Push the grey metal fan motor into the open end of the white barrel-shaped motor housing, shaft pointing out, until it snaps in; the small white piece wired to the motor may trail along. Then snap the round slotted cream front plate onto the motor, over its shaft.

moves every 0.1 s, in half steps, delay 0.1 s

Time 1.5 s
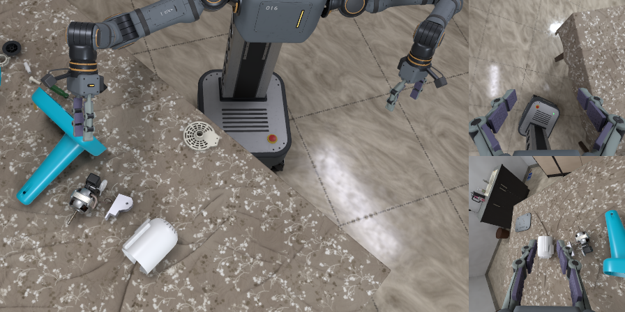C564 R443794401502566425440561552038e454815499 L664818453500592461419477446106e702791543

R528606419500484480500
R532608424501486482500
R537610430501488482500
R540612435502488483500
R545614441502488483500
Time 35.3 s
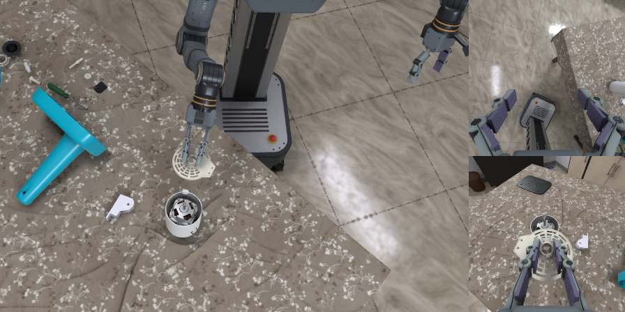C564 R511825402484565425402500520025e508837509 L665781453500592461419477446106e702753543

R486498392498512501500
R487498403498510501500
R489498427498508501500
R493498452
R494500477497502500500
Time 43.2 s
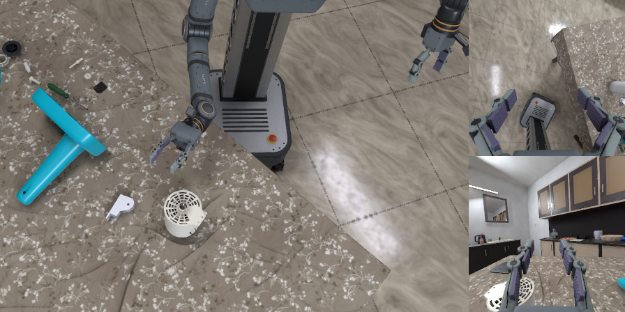C564 R494823398458468415409507542050e511841526 L665781453500592461419477446106e702753543

R558634515518458506500
R553634519521462504500
R546628523521466501500
R539618523521472501500
R528592519517478499500
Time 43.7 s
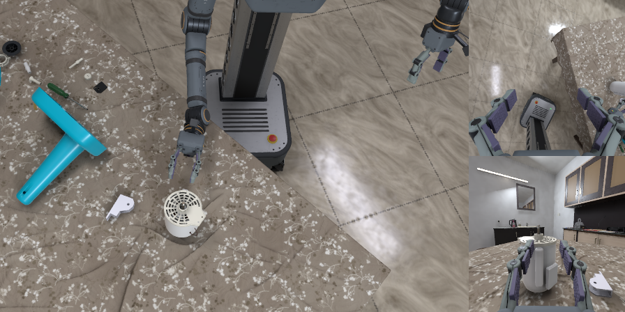C564 R506850401485479404401501515050e510841534 L665781453500592461419477446106e702753543

R518566514513484500500
R508534507
R502514503
hold
hold
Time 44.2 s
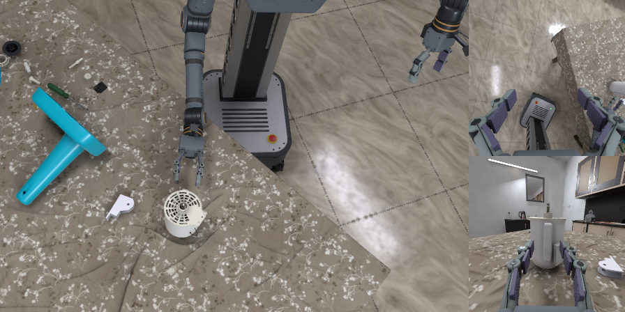C564 R509861403493485401400500507050e510841535 L665781453500592461419477446106e702753543

hold
R498498497500500500488
R497498492
R494496479500498500500
R494494469500496500500
R492494463
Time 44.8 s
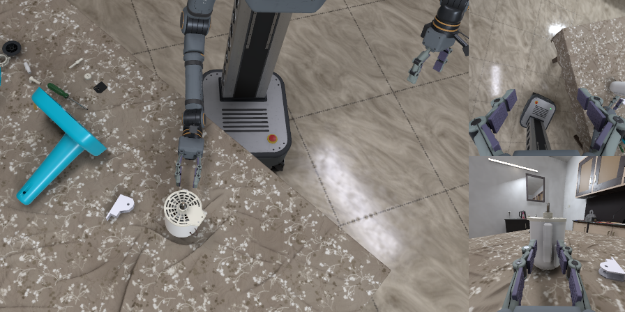C564 R509861401494485401400500506038e509841534 L665781453500592461419477446106e702753543

R492494461502496499500
R494494467
R496494472
R498496484500500500500
hold
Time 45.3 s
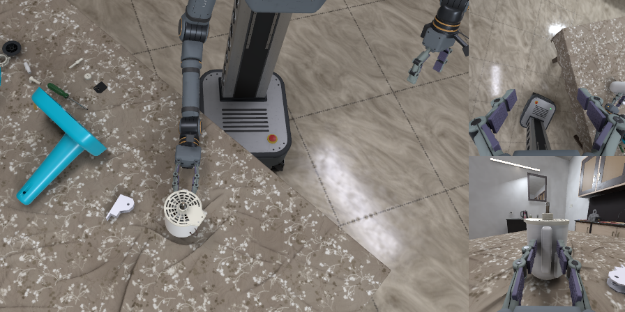C564 R508860393496486401400500504038e508840526 L665781453500592461419477446106e702753543

hold
hold
R498498501500500500481
hold
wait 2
R500498503
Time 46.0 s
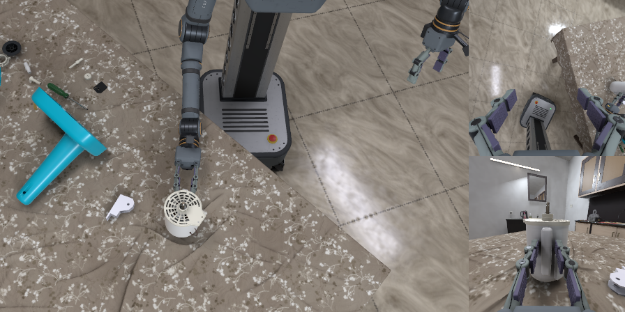C564 R507860392496486401400500504026e508840525 L665781453500592461419477446106e702753543

hold
R497496500502500499500
R489490493508500491500
R479484486517500479500
R468480479522498473500
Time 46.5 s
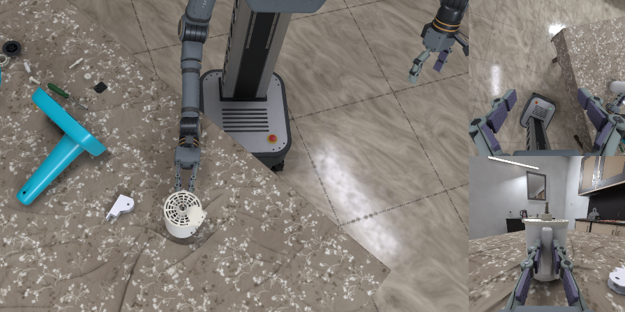C564 R507859392495489401400503504020e508840525 L665781453500592461419477446106e702753543

R464480477522494470500
R461482477519492470500 L497498502
R460484475516490469500
R461486473514492469500
R461486470514492469500
